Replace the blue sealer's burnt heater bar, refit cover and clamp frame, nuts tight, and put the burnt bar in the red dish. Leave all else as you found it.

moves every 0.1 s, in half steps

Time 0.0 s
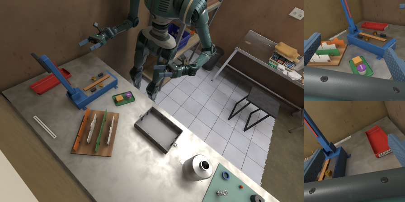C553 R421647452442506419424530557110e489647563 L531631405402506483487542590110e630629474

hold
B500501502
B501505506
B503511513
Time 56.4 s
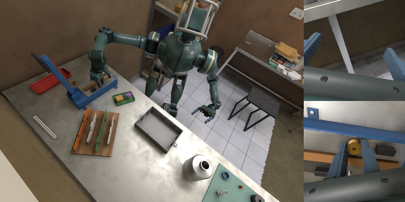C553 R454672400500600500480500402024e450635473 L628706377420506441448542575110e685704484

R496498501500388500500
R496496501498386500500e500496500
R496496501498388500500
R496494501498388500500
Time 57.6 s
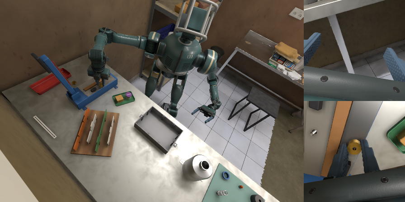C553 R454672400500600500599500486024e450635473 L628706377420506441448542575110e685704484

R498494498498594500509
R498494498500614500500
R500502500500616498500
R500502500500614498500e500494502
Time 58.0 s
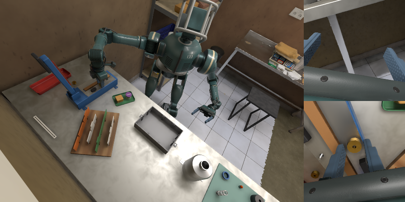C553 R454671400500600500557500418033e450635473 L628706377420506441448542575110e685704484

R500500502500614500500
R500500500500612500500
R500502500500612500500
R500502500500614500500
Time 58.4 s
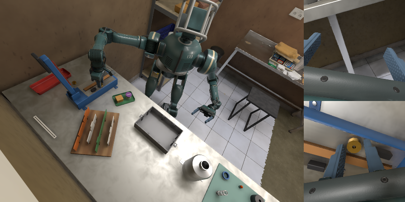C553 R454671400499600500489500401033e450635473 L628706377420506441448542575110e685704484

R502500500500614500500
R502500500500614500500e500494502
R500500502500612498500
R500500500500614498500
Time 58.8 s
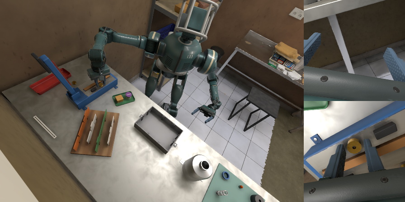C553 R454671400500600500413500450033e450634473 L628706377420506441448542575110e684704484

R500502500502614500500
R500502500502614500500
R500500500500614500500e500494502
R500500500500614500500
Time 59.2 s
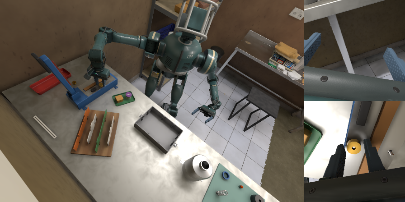C553 R454672400500600500405500531033e450634473 L628706377420506441448542575110e684704484

R500500500500614500500
R500502500500614500500
R500500500502616500500
R500500500502614500500e501496504
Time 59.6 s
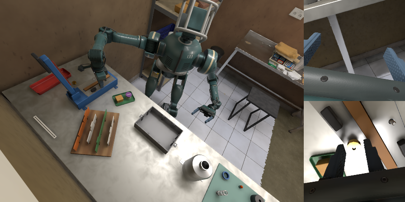C553 R454672400501600500459500591033e450634473 L628706377420506441448542575110e684704484

R500500500500612500500
R500500500500614500500
R500502500500614500500
R500502500502612500500e501494504
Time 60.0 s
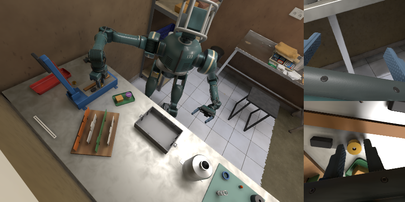C553 R454672400500600500530500595033e450634474 L628706377420506441448542575110e685704484

R500500500500614500500
R502500500500614500500
R500502502500600500467
R500500500500522500500
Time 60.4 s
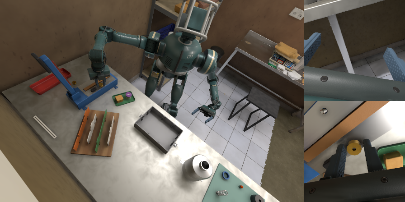C553 R454672400499600499591501542027e450633474 L628706377420506441448542575110e685704484

R500498500500438500500
R502500500500394500500
R502498500500384500500e500496502
R502498500500386500500
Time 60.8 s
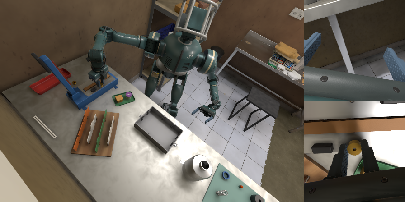C553 R454672400500600499538501593023e450633474 L628706377420506441448542575110e684704484

R502498500500386500500
R502498502500386500500
R502498502500384500500
R502498502500386500500
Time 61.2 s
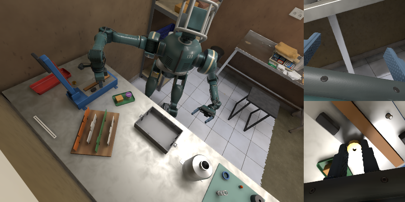C553 R454672400500600500457500590023e450634474 L628706377420506441448542575110e684704484

R502498502500388500500e500498502
R502498502500384500500
R503498504500386500500
R501498504500384500500
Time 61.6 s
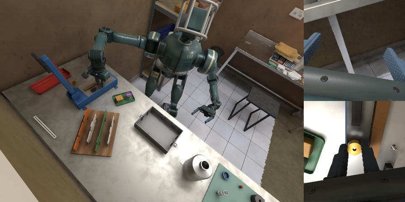C553 R454672400500600500404500529023e450634473 L628706377420506441448542575110e684704484

R501498504500386500500
R501498504500386500500e500496502
R501498504500384500500
R501498504500386500500
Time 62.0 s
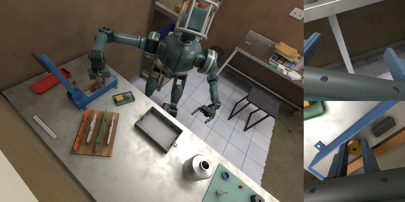C553 R454672400500600500414500448023e451634473 L628706377420506441448542575110e685704484

R499498504500388500500
R498498502500386500500
R498498502500386500500
R498498502500386500500e500496502
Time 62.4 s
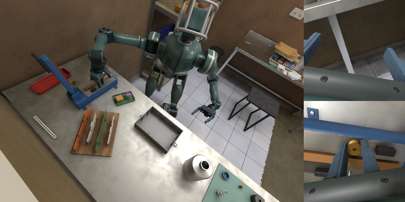C553 R454672400500600500481500402023e450635473 L628706377420506441448542575110e685704484

R498498502500386500500
R498498502498386500500
R498496500498386500500
R498494500498388500500
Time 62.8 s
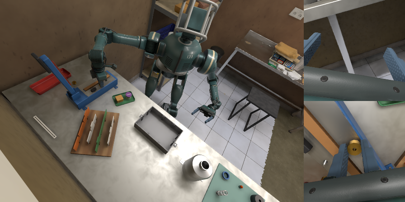C553 R454672400500600500559501420023e450635473 L628706377420506441448542575110e685704484

R498494500498386500500
R498494500498386500500e500494502
R498494500498394500500
R500494500498432500500
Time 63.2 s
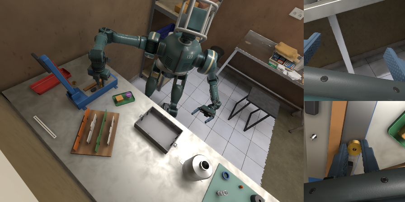C553 R454672400499600500599501485023e450635473 L628706377420506441448542575110e685704484

R500494500498476500500
hold
hold
R500494500500546498510
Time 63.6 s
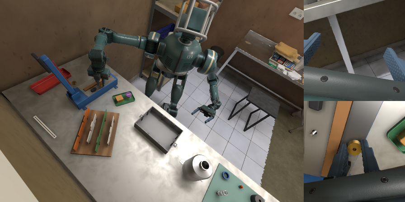C553 R454672400499600500599501486024e450635473 L628706377420506441448542575110e685704484

R500494500500592498500
R500498500500614500500
R500504500502614500500
R500502500502612500500e500496502
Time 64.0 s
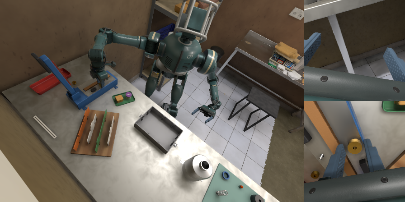C553 R454671400500600500558500419033e450635473 L628706377420506441448542575110e685704484

R500502500500614500500
R500500500500614500500
R500502500500612500500
R500502500500616500500e500496502
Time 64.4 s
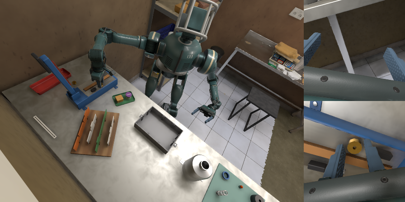C553 R454671400500600500479500402033e450635473 L628706377420506441448542575110e684704484

R500500500500614500500
R500500500500612500500
R500500500502614500500
R500502500500612500500
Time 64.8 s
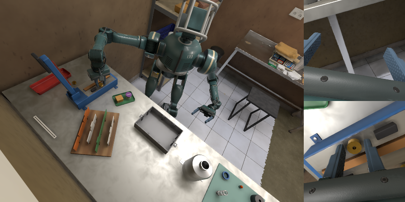C553 R454672400500600501419500441033e450635473 L628706377420506441448542575110e685704484

R502500500500616500500e501494504
R500500500500614500500
R500500500500614500500
R500502500500614500500
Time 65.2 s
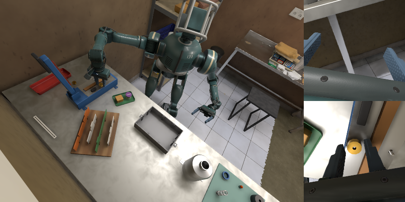C553 R454672400500600500402500521033e451634473 L628706377420506441448542575110e685704484

R500500500500612500500
R500500500500614500500e500494502
R500500500500614500500
R500500500500614500500
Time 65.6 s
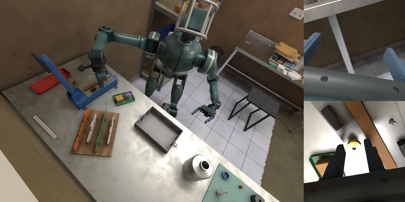C553 R454672400500600500459500591033e451633474 L628706377420506441448542575110e685704484

R500502500500614498500
R500502500500614498500
R500500500502612500500e500496502
R500500500502614500500
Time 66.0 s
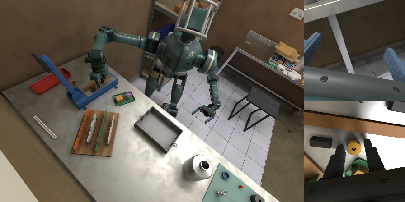C553 R454672400500600500540500592033e450634474 L628706377420506441448542575110e685704484

R500500500500614500500
R500502500500614500500
R500500500500598500467e502492498
R500500500500522500500
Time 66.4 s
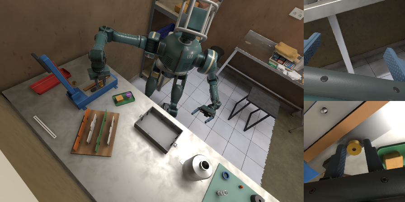C553 R454672400499600499590501543027e450633474 L628706377420506441448542575110e684704484

R500498500500438500500
R500500500500394500500
R500500500500386500500
R500500502500386500500
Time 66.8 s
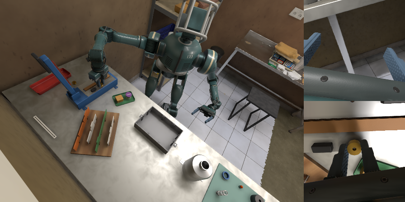C553 R454672400500600499537501593023e450634474 L628706377420506441448542575110e685704484

R500500502500386500500e500498500
R500500502500388500500
R500500502500388500500
R500500502500386500500
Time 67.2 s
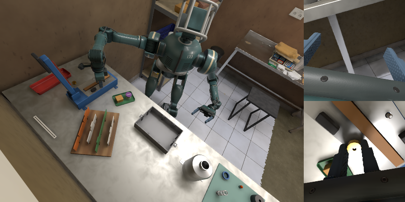C553 R454672400501600500457500590023e450634474 L628706377420506441448542575110e685704484

R500500502500384500500
R500500502500386500500e500498502
R500500502498386500500
R500500502498388500500
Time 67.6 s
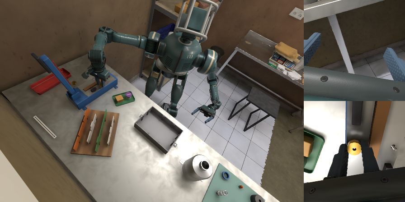C553 R454672400500600500407500538023e451634473 L628706377420506441448542575110e685704484

R500500502500388500500
R500500502500386500500
R500500502500384500500e500496502
R500498502500386500500
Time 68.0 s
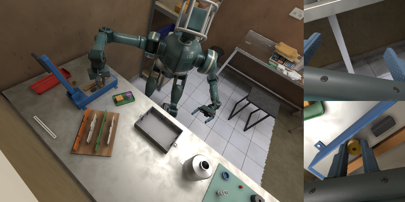C553 R454672400500600500415500448023e450634473 L628706377420506441448542575110e685704484

R500498502500384500500
R500498502500388500500
R500498502500388500500
R500498502500388500500
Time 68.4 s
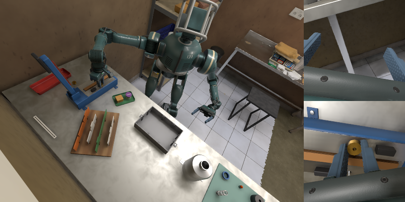C553 R454672400500600501471500404023e450635473 L628706377420506441448542575110e685704484

R500498502498386500500e499498506
R500498502498386500500
R500496502500386500500
R500496500500386500500
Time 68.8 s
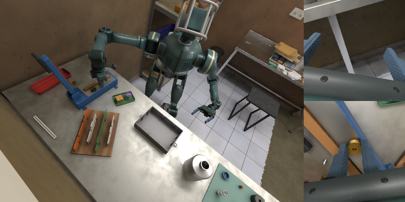C553 R454672400499600500560501420023e450635473 L628706377420506441448542575110e685704484

R500494500498386500500
R500494500498386500500
R500494500500392500500e500496502
R500494500500432500500
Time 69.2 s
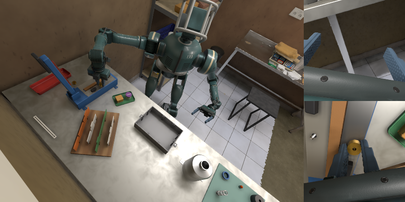C553 R454672400499600500599501485023e450635473 L628706377420506441448542575110e685704484

R500494500500474498500
hold
hold
R500494500500548500510
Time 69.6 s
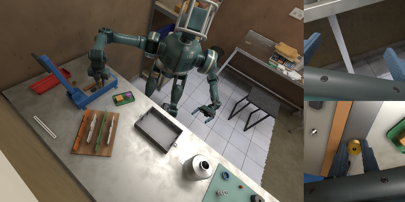C553 R454672400500600500599500487023e450635473 L628706377420506441448542575110e685704484

R500494500500594500500
R500496502500612500500
R500504502500612498500
R500504500500614498500e500494502
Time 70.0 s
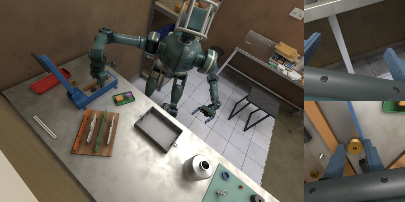C553 R454671400500600500559500419033e450635473 L628706377420506441448542575110e685704484

R500502500500616500500
R500500500502614500500
R500500500502614500500
R500500500500616500500
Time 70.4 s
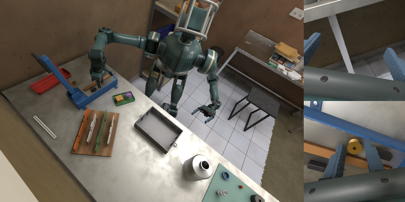C553 R454671400500600501479501402033e450635473 L628706377420506441448542575110e685704484

R500500500500616500500
R500502500500612500500e501494504
R500502500500612500500
R502500500500614500500
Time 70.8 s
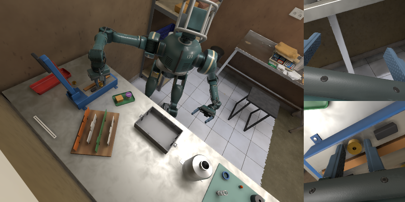C553 R454672400500600500413500450033e451634473 L628706377420506441448542575110e685704484

R500500500500614500500
R500500500500612500500
R500500500500614500500e500494502
R500502500500614500500
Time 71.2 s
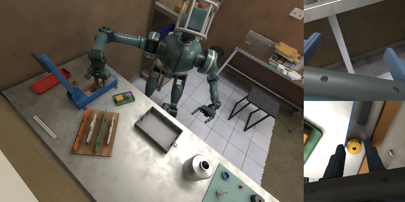C553 R454672400500600500405500530033e451634473 L628706377420506441448542575110e685704484

R500500500500614500500
R500500500502614500500
R500500500502614500500
R500500500500614500500
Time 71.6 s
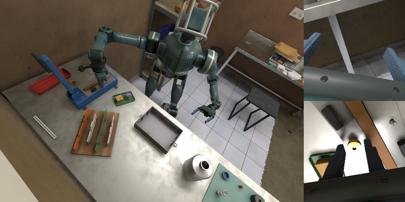C553 R454672400500600500458500591033e451634473 L628706377420506441448542575110e685704484

R500502500500614500500e500496508
R500502500500614500500
R500500500500614500500
R500500500500614500500
